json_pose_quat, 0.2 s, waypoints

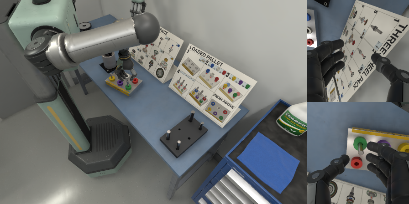R 335 -23 926, 0 0 -100, -84 55 0, 30, tips 0 -25 145, 23 25 146, 0 23 147, -23 25 146. L 475 312 1125, -1 -1 -100, 63 78 -1, 50, tips 0 34 145, 23 -33 146, 0 -33 146, -23 -33 147. Base. Camera 328 -810 1667, 13 61 -78, 98 -20 0
{"right": {"position": [0.335, -0.023, 0.926], "rotation": [0.002, 0.477, -0.879, -0.001], "gripper": 0.030, "thumb": [0.000, -0.025, 0.145], "index": [0.023, 0.025, 0.146], "middle": [0.000, 0.023, 0.147], "ring": [-0.023, 0.025, 0.146]}, "left": {"position": [0.475, 0.312, 1.125], "rotation": [0.002, -0.335, -0.942, 0.005], "gripper": 0.050, "thumb": [0.000, 0.034, 0.145], "index": [0.023, -0.033, 0.146], "middle": [0.000, -0.033, 0.146], "ring": [-0.023, -0.033, 0.147]}, "base": [0.000, 0.000, 0.000]}

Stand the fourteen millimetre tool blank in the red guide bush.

{"right": {"position": [0.356, -0.047, 0.956], "rotation": [0.003, 0.425, -0.905, 0.000], "middle": [0.000, 0.023, 0.146]}, "left": {"gripper": 0.049, "index": [0.023, -0.032, 0.146], "middle": [0.000, -0.034, 0.146], "ring": [-0.023, -0.032, 0.147]}}
